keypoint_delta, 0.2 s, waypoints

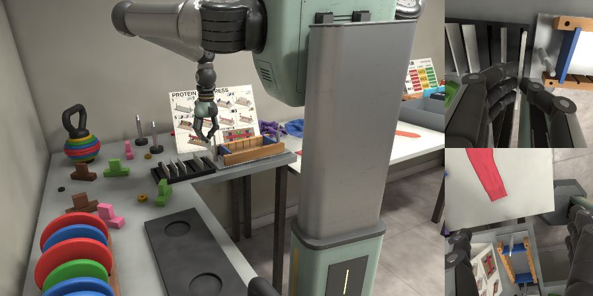R 425 286 1251, 0 100 1, 28 1 -96, 126, tips 0 -75 145, 23 74 147, 0 74 147, -23 74 147. L -82 411 1079, -6 100 -3, 91 6 41, 0, tips 0 8 144, 23 -7 146, 0 -7 146, -23 -7 146. Base. Camera 548, -2 39 92, 100 4 0

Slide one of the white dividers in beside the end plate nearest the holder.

R500501501501499499501499499i500500500m500500500 L523455511493499498493498498t500471481i500517492m500516492r500516492 B500500500
